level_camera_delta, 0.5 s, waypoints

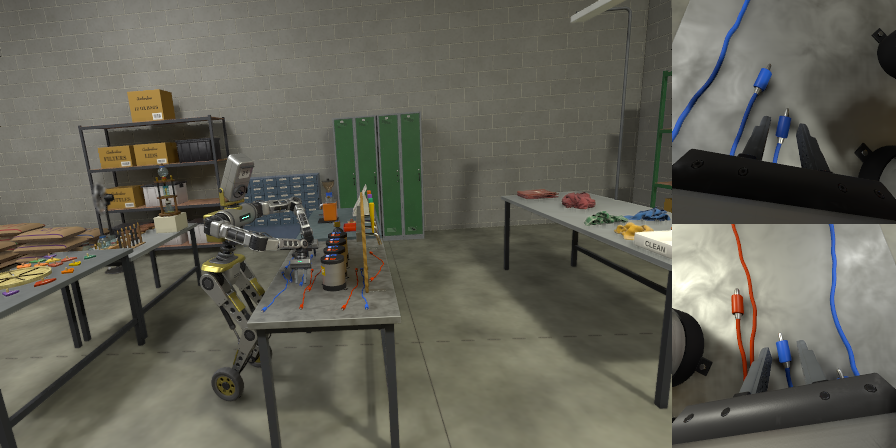R -247 738 2014, -3 86 -50, -100 0 7, 36. L -220 738 2521, 2 86 50, 100 0 -4, 37. Base. Camera 1500, -2 21 98, 100 7 0

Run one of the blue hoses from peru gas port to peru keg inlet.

R500504500500500500500 L500503501500500500500 B500500500
